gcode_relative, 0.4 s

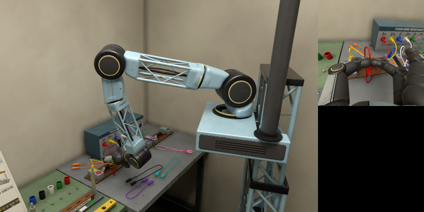R 666 -63 134, 80 -49 -35, -51 -86 6, 0, tips 0 -12 158, 30 101 173, 0 8 161, -30 104 172. Base. Camera 78 1042 832, 26 -91 -32, -96 -28 1

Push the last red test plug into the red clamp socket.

G91 G1 X41.9 Y42.8 Z-5.1 A-7.9 B-15.6 C2.3 S0.2
M100 (thumb) 0.0 1.7 -1.9
M100 (index) 0.0 -1.6 0.8
M100 (middle) 0.0 -1.6 -2.4
M100 (ring) 0.0 -2.7 1.2
